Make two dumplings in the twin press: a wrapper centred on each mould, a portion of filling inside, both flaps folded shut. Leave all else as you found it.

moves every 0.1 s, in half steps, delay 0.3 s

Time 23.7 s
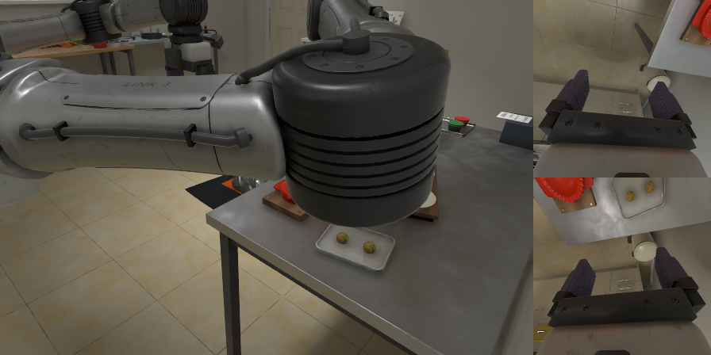C528 R520551383500600500574500433094e511517302 L455552445500600500574500433094e389518492

hold
B500500503
B500502512
B500503526
B500505539
B500506551
B501508561
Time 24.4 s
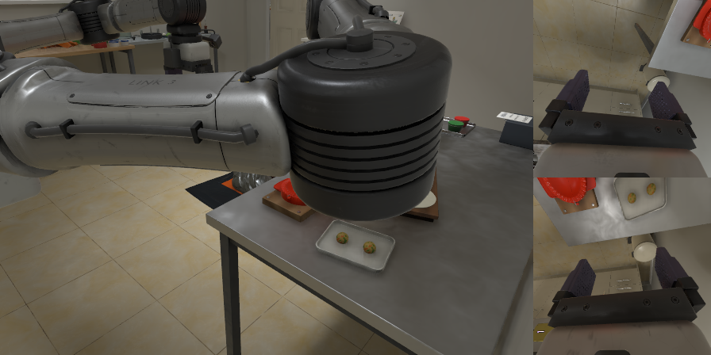C528 R520551386500600500576500435094e512517304 L453552447500600500576500435094e387518492

B501509569
B501510575
B502510579
B503510581
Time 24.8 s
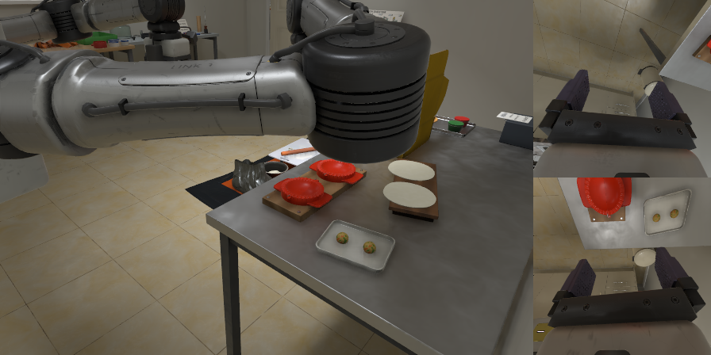C528 R513551410500600500585500447094e517517325 L438552460500600500585500447094e368518495

B503510580
B503509577
B504508572
B504507565
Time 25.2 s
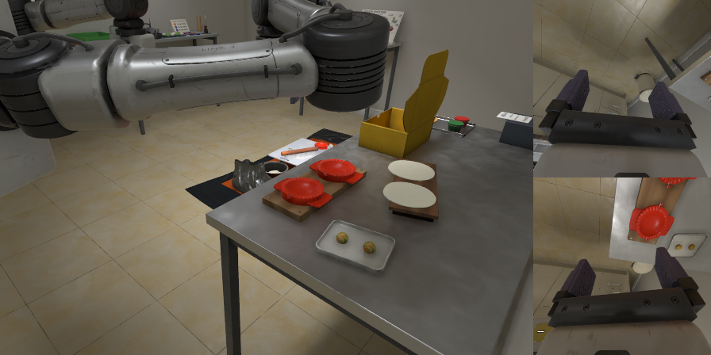C528 R497551444500600500595500467094e520517361 L413552476500600500595500467094e338518494

B504506557
B503505546
B502504533
B501502520
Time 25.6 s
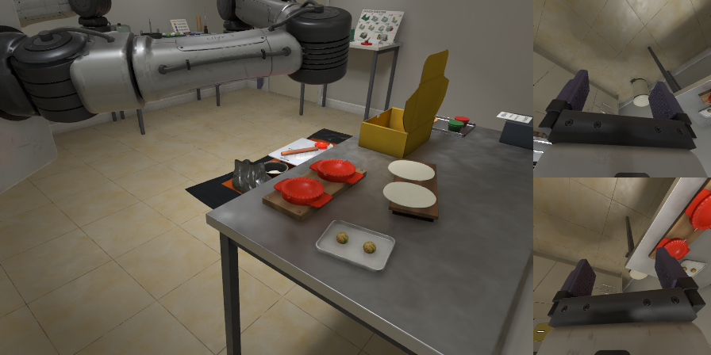C528 R480551468500600500599500485094e516517396 L391552484500600500599500485094e310518487

hold
hold
hold
hold
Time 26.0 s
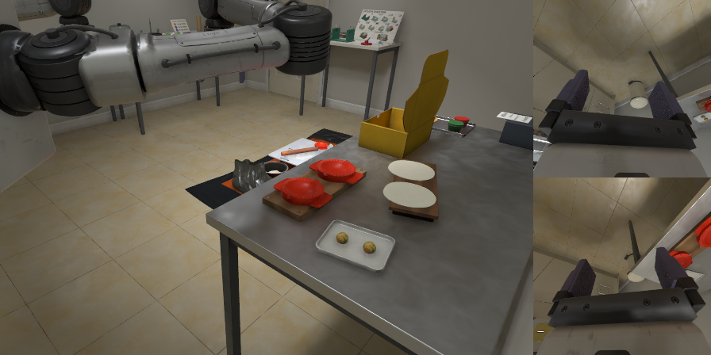C528 R468551480500600500600500495094e512517412 L378552487500600500600500495094e298518482

hold
hold
hold
hold
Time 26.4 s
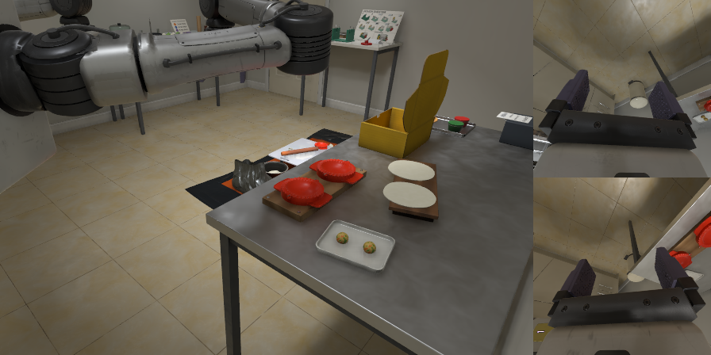C528 R468551480500600500600500495094e512517412 L378552487500600500600500495094e298518482

hold
R503504500
R513510501500504500500
R526518501500506500500
R538526502500508500500
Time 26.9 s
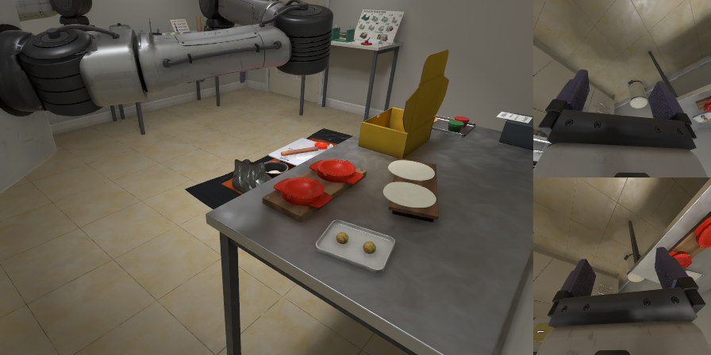C528 R468551480500600500600500495094e512517412 L378552487500600500600500495094e298518482

R550536501499512498500e509528479
R562544497499514498500e510532473
R575550490499516496500e511530465
R589554482500520493500e513526456
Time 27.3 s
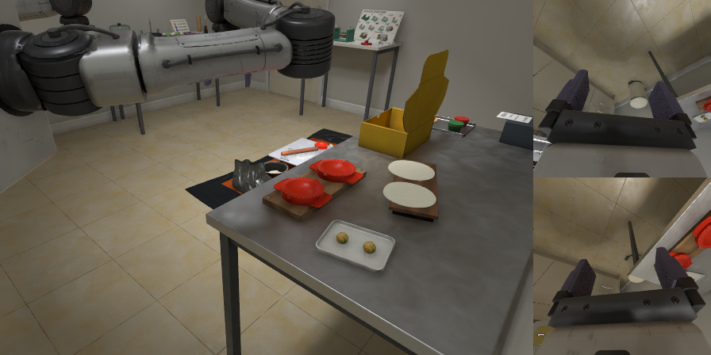C528 R473555481500600500600500492094e513519410 L378552487500600500600500495094e298518482

R602558473497522490500e510524453
R610556464495522486500e509520449 Le501502502
R616554452494522485500e507512445
R622550440491522481500e506504441
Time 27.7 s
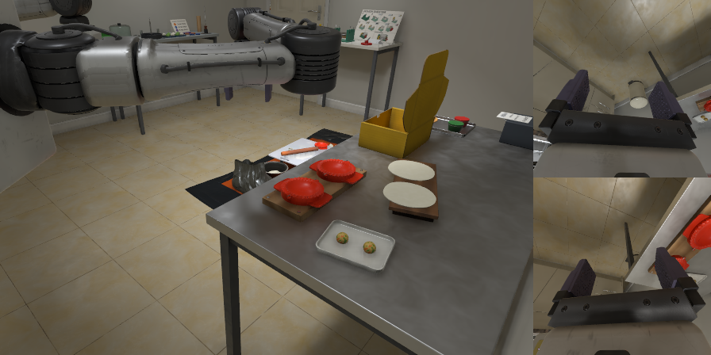C528 R488565479503600499598497480094e515525403 L378552487500600500600500495094e298518482

R628542431491522477500
R628530424490520475500
R624518419488518474500e501484447 Le499500498
R617508417487516472500
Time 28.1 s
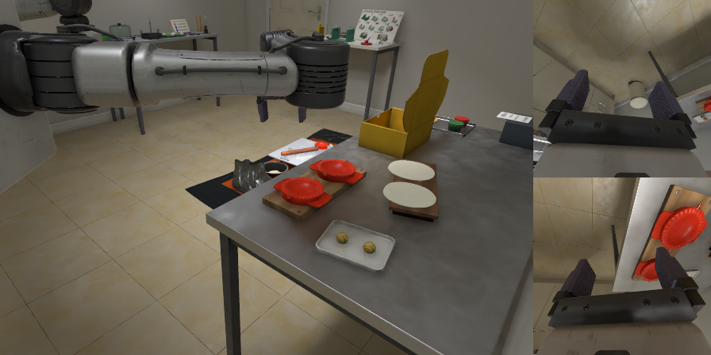C528 R508575472511599495594488467094e517528392 L378552488500600500600500495094e298518482

R607498419487514472500
R595490423487512475500
R585480430488510477500
R572476440489508478500
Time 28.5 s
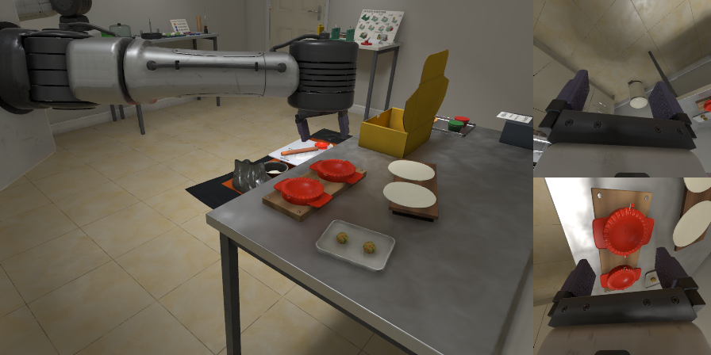C528 R534580456526595485585470456094e517525381 L378552487500600500600500495094e298518482

R556478452490504483500
R543482464491504487500
R528486477493502490500
R515492489
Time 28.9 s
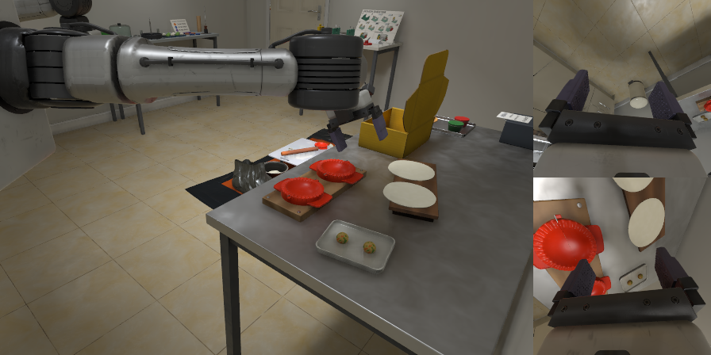C528 R555577439542587473573450453094e517523374 L378552487500600500600500495094e298518482

Re496452508 Le499500498
hold
R498498501
hold
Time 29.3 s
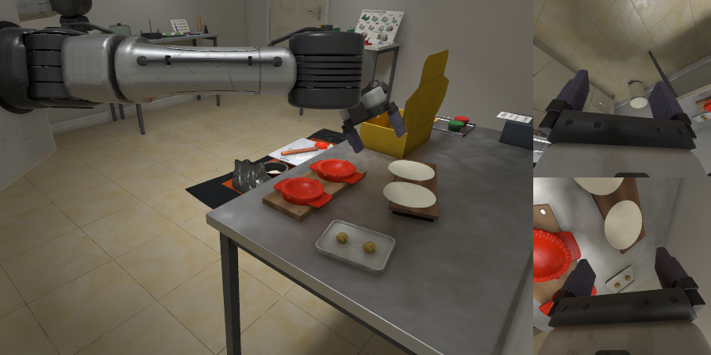C528 R562574434547582468568443455094e516522372 L378552487500600500600500495094e298518482

R500504503500500500460
R503518498502500499460
R506530495500500500460
R508540494500500500460
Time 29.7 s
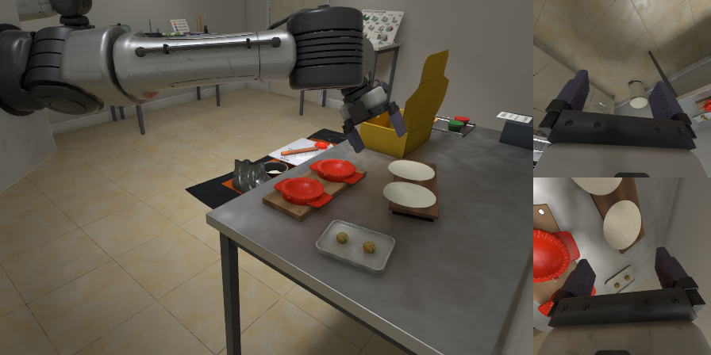C528 R562574434547582468568443455094e516516373 L378552487500600500600500495094e298518482

R508544494500500500460
R510548493500500500460
R510544493500500500467
R509540496
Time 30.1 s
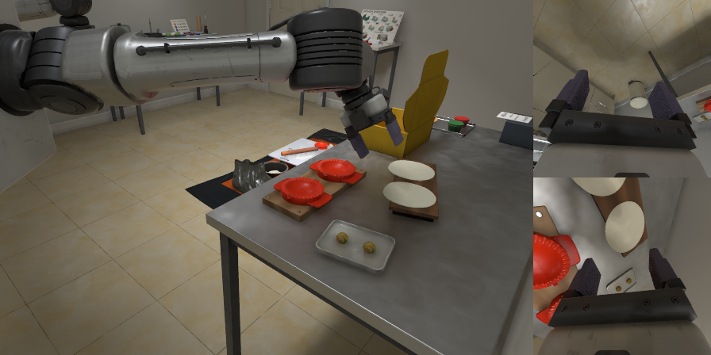C528 R563578433548582468568443454076e516517374 L378552487500600500600500495094e298518482

R508532497
R505526496
R503518498
R502510499
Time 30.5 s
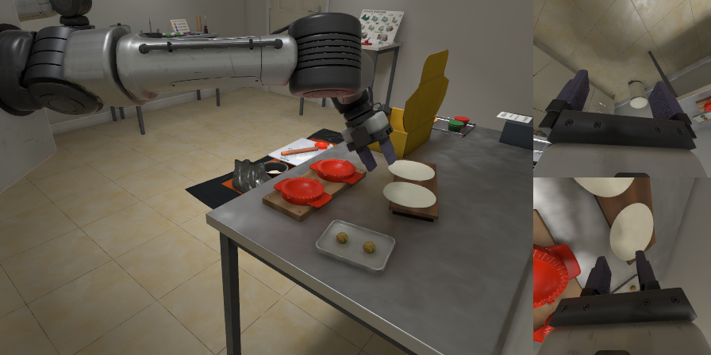C528 R565588432548582468568443454036e517519376 L378552487500600500600500495094e298518482

hold
hold
R507518492
R513536488
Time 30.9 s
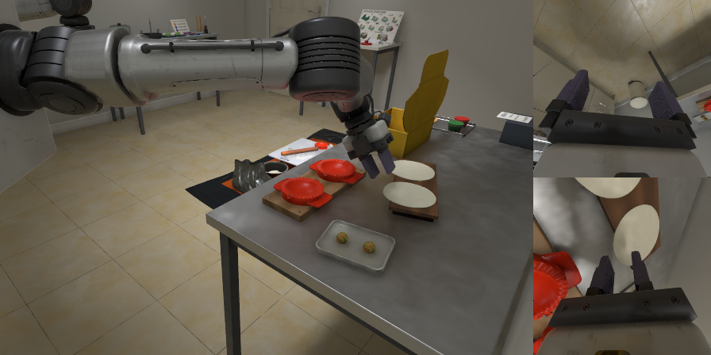C528 R566593431548582468568443454030e517521377 L378552487500600500600500495094e298518482

R518544484
R518538487
R518530487
R515518489500500500497
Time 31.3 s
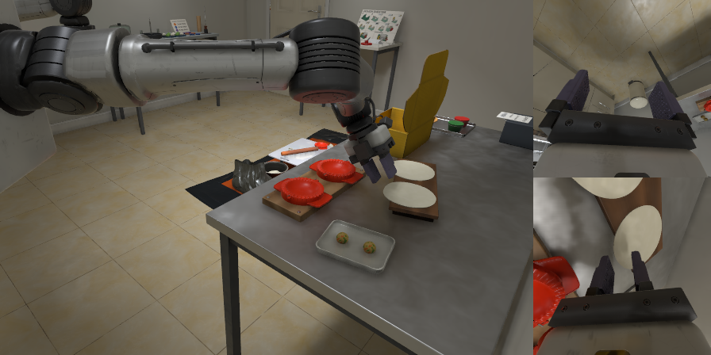C528 R567596430548582468568443454030e517522378 L378552487500600500600500495094e298518482

R508496494
R501478502
R500474503502500499495
R500482500500500500495
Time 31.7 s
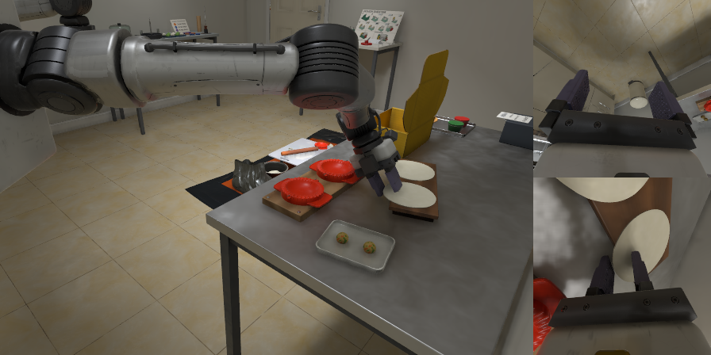C528 R571603428548582468568443454030e517524379 L378552487500600500600500495094e298518482

R500490497500500500496
R500494500
hold
hold
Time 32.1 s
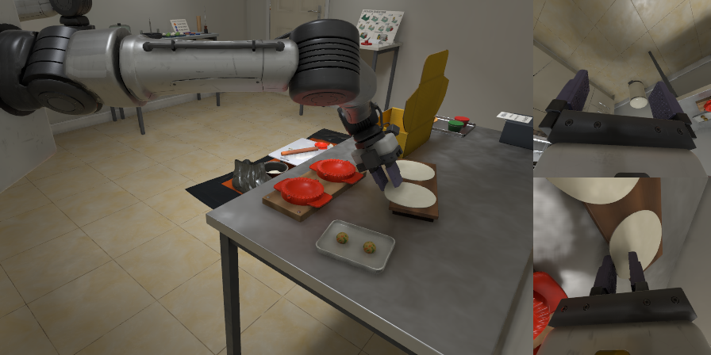C528 R571599428548582468568443454022e517522378 L378552487500600500600500495094e298518482

R500500500500500500497
hold
R500500500500500500497
hold
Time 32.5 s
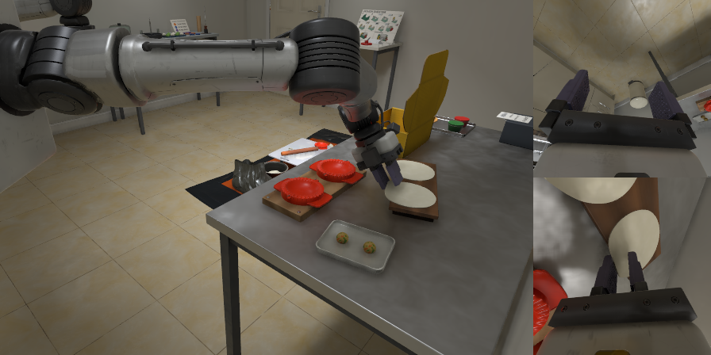C528 R571598428548582469568443454021e517521377 L378552487500600500600500495094e298518482

R498500501500500500495
hold
R497500502500500500497
hold
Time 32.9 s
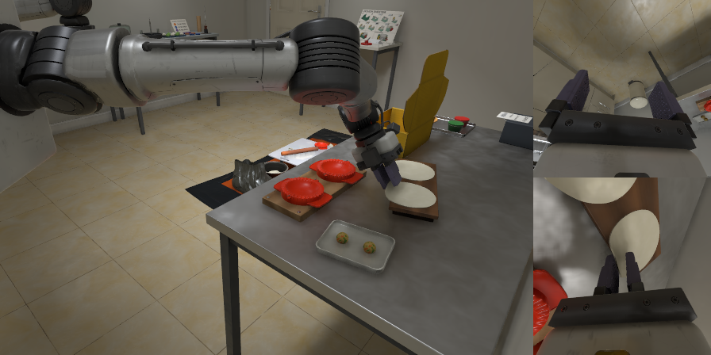C528 R571598428548582469568443454015e517521377 L378552487500600500600500495094e298518482

R497500502500500500497
hold
hold
hold
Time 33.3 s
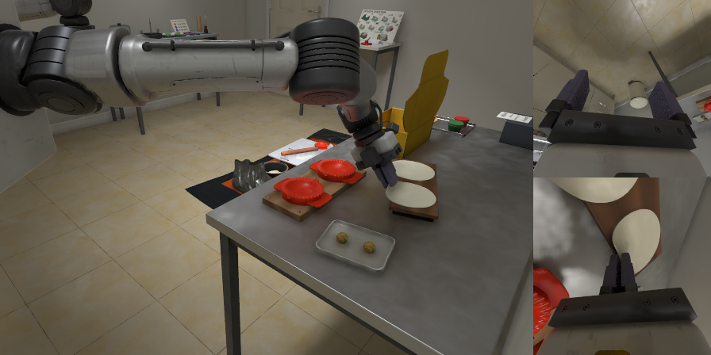C528 R571598428548582468568443454004e517521378 L378552487500600500600500495094e298518482

R498498501
R498498501500500500505
hold
hold
hold
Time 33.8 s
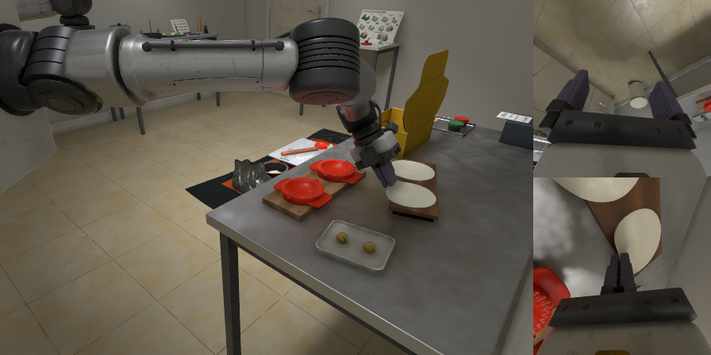C528 R570598428548582468568443454002e517521378 L378552487500600500600500495094e298518482

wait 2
R505472496
R508442494
R513414491
R512402489
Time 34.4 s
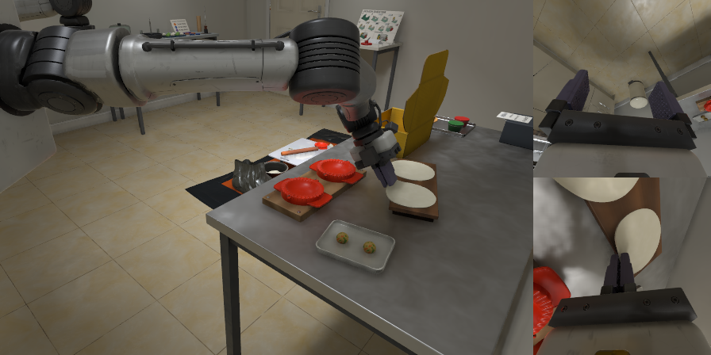C528 R570597428548582468568443454002e517521377 L378552487500600500600500495094e298518482

R501396484e491468460
R483404477500504500500
R451434467500508500500
R421468456497510500500
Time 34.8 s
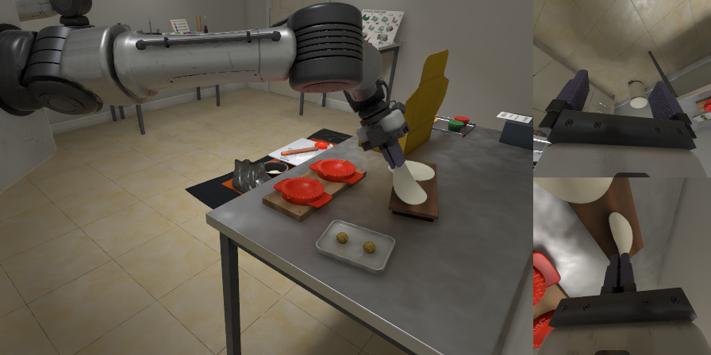C528 R572582427548582469568443454002e516515373 L378552487500600500600500495094e298518482

R403494452498512501500
R399504450500512500500
R399508453500514500500
R399514460498512501500
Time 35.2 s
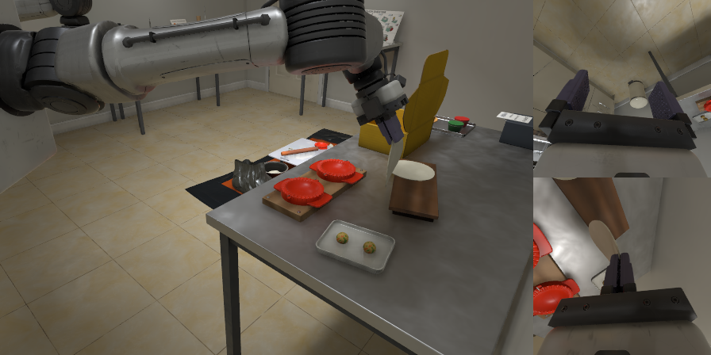C528 R566568422547582467566443452002e513507363 L378552487500600500600500495094e298518482

R407532488500508503500
R417552519e514526519
R427564543
R435566553
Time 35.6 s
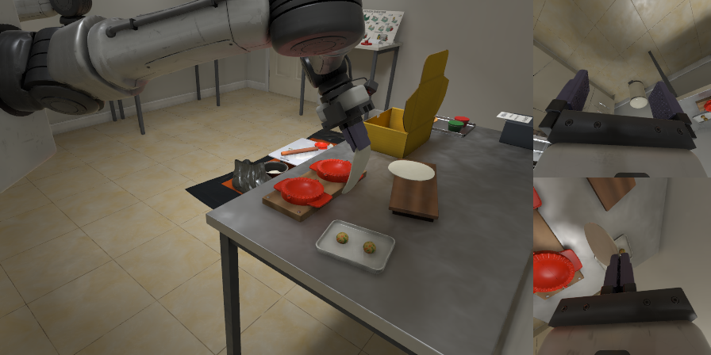C528 R543569411544581463561442446002e508500354 L378552487500600500600500495094e298518482

R443560551
R447554549
R451548545
R453544541
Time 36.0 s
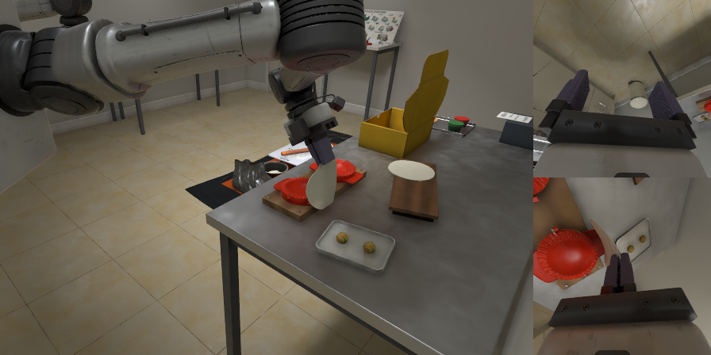C528 R528580417543582462561442446002e512507361 L378552487500600500600500495094e298518482

R458536538
R463530534
R470524530
R475518523
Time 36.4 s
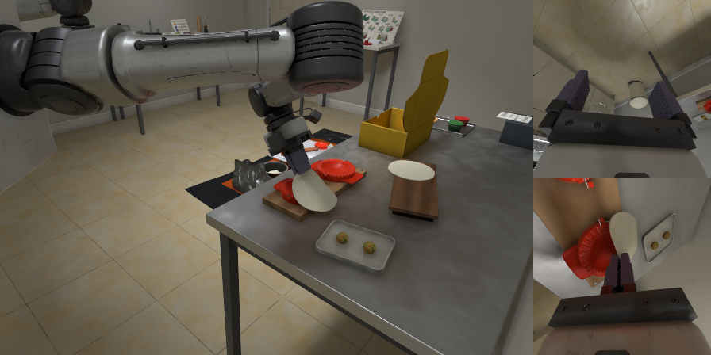C528 R517590426543582462561443445002e516517373 L378552487500600500600500495094e298518482

R482512516
R489506508
R495502504
hold
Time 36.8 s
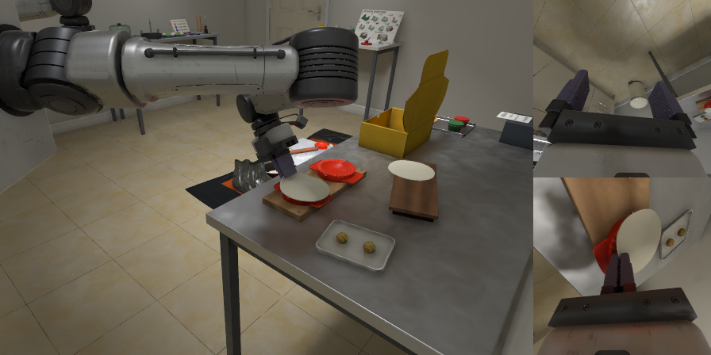C528 R510596433543582462561443445002e517525380 L378552487500600500600500495094e298518482

hold
R500500500500500500523
hold
hold
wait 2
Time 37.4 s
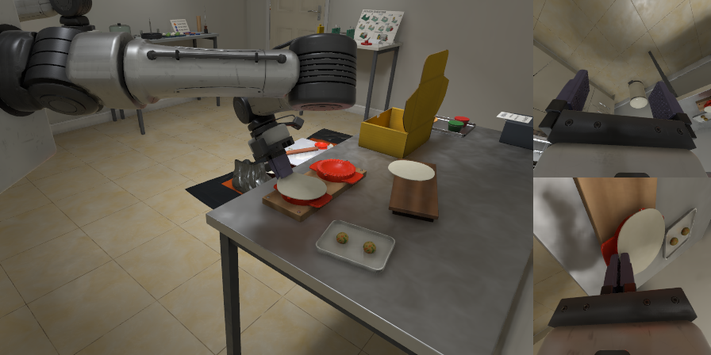C528 R509596434543582462561443445002e517526382 L378552487500600500600500495094e298518482

hold
hold
hold
R498500501
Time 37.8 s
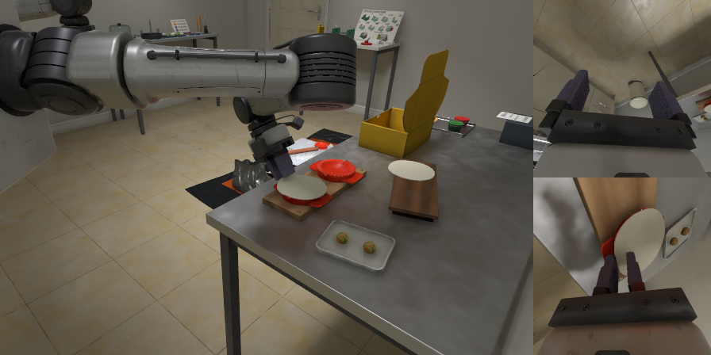C528 R509596434543582462561443445021e517526382 L378552487500600500600500495094e298518482

R493494508
R489486513500500500505
R505470516
R529458516
R564462523500498500500
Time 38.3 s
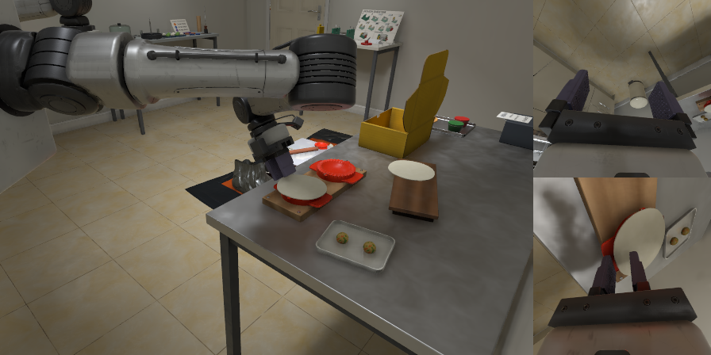C528 R508596434543582462561443446025e517526382 L378552487500600500600500495094e298518482

R590478531500496500500
R602492537500494500500
R603498539500492500500
R604500538500492500500
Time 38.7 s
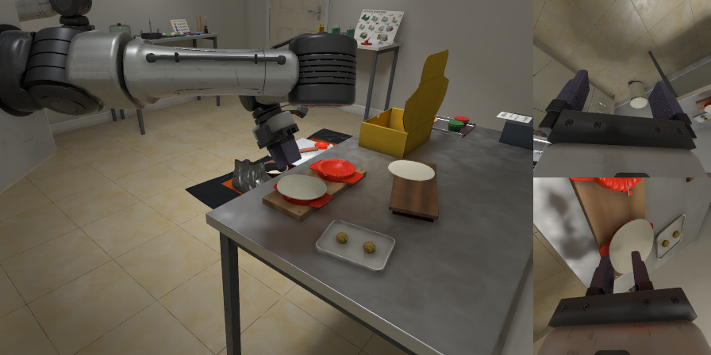C528 R511590437543582462561443446030e517525382 L378552487500600500600500495094e298518482

R606500539502492499500
R606500539500492497500
R606500539500492497500
R606500539502492499500
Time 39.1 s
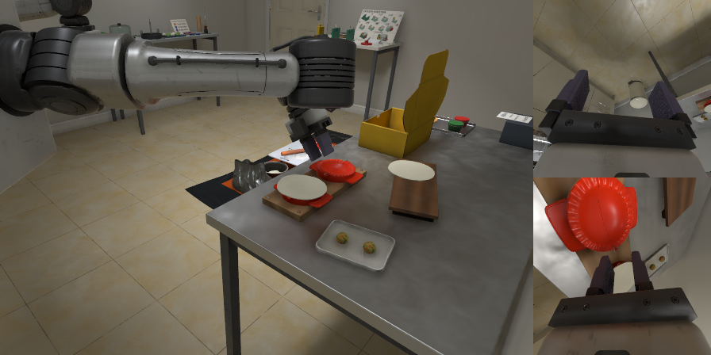C528 R535588446544582464564443449030e517527384 L378552487500600500600500495094e298518482

R606500539502492499500
R603504539500492500500
R598508540e483534579
R577520531500496497500
